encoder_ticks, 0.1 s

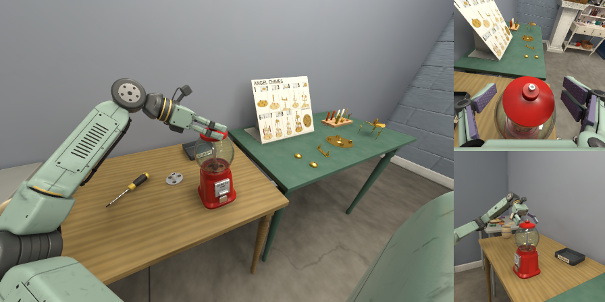R joints -38 92 54 101 50 71 20, 638 -271 309, -15 -86 -49, -99 10 12, 113. Torso joints 618. Base. Camera 230 -49 521, 70 -46 -55, -55 -83 0
1619,3093,2668,3198,2619,2855,2278,113,618,0,0,2048

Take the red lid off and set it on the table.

1619,3090,2672,3202,2622,2852,2279,113,618,0,0,2048
